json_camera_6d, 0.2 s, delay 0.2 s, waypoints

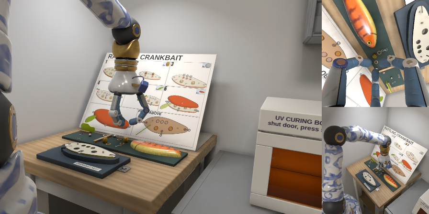R -100 49 659, -4 98 17, -99 -2 -12, 19, tips 0 -18 133, 15 9 132, -15 9 132. Camera 229, 4 -98 -18
{"arm": {"position": [-0.100, 0.049, 0.659], "rotation": [0.118, 0.177, -0.977, -0.992, -0.019, -0.124], "gripper": 0.019, "thumb": [0.000, -0.018, 0.133], "index": [0.015, 0.009, 0.132], "middle": [-0.015, 0.009, 0.132]}}

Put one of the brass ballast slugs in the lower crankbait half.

{"arm": {"position": [-0.100, 0.087, 0.665], "rotation": [0.120, 0.177, -0.977, -0.992, -0.019, -0.126], "gripper": 0.019, "thumb": [0.000, -0.018, 0.133], "index": [0.015, 0.008, 0.133], "middle": [-0.015, 0.008, 0.132]}}
